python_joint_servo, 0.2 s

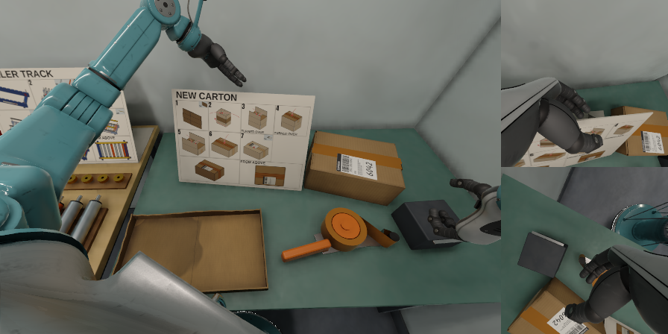R joints 106 54 -97 125 74 -76 -119, 502 -207 237, 83 17 -53, -52 -11 -85, 50, tips 15 14 124, 21 79 125, 4 79 125. L joints 71 50 -33 74 86 -84 71, 608 313 311, 0 -86 -50, -72 -35 60, 41, tips 15 -19 125, 21 -75 125, 4 -75 125. Torso joints 285. Base. Head 28 50. Camera 145 36 575, 57 30 -77, 47 -88 0
right.servo_j([1.842, 0.936, -1.695, 2.175, 1.300, -1.330, -2.070])
right.gripper.move(0.050)
right.move_thumb(0.015, 0.014, 0.124)
right.move_index(0.021, 0.079, 0.125)
right.move_middle(0.004, 0.079, 0.125)
left.servo_j([1.242, 0.875, -0.584, 1.290, 1.493, -1.466, 1.232])
left.gripper.move(0.041)
left.move_thumb(0.015, -0.019, 0.125)
left.move_index(0.021, -0.075, 0.125)
left.move_middle(0.004, -0.075, 0.125)
torso.move(0.285)
base.move(0.000, 0.000, 0.000)
head.move(0.487, 0.872)

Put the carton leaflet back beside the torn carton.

right.servo_j([1.841, 0.935, -1.696, 2.176, 1.299, -1.330, -2.069])
left.servo_j([1.214, 0.983, -0.570, 1.473, 1.564, -1.478, 1.341])
left.gripper.move(0.060)
left.move_thumb(0.015, -0.010, 0.125)
left.move_index(0.021, -0.085, 0.125)
left.move_middle(0.004, -0.085, 0.125)
